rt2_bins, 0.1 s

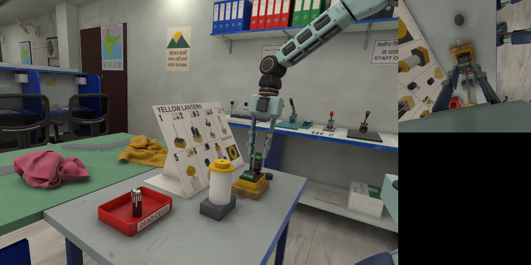R 463 -23 131, 3 19 -98, -99 12 0, 35. Base. Camera 317 721 337, 44 -88 -21, -89 -46 6

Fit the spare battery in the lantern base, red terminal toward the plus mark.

0 127 127 125 128 128 128 255 128 128 128
